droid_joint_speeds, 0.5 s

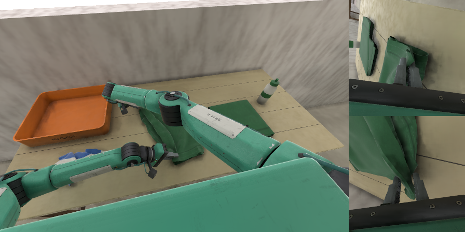R joints 72 -22 -95 25 -130 87 -138, 724 86 45, 28 -45 -85, -13 85 -50, 25. L joints 42 36 -85 120 -125 33 86, 359 -66 44, 0 -83 -55, -16 55 -82, 5. Torso joints 673. Base. Head -12 52. Camera 129 -14 656, 60 -13 -79, -21 -98 0

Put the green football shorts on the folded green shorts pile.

[0.00, -0.01, 0.00, -0.01, 0.00, 0.00, -0.01, 0.78, 0.00, 0.00, 0.00, 0.00, 0.00, 0.00, 0.00, 0.80, 0.000, 0.000, 0.000, 0.000, 0.00, 0.00]
